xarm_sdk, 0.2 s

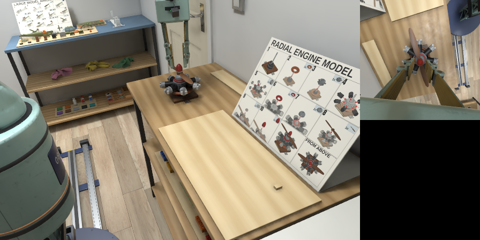R 645 262 957, 0 0 -100, -92 40 0, 40. Camera 292 -753 1353, 26 80 -53, 93 -36 -9
arm.set_servo_cartesian([644.7, 261.7, 956.7, -179.9, -0.1, -113.4])
arm.set_gripper_position(193)

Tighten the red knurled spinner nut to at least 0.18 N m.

arm.set_servo_cartesian([644.2, 260.9, 996.7, -180.0, -0.2, -113.3])
arm.set_gripper_position(385)
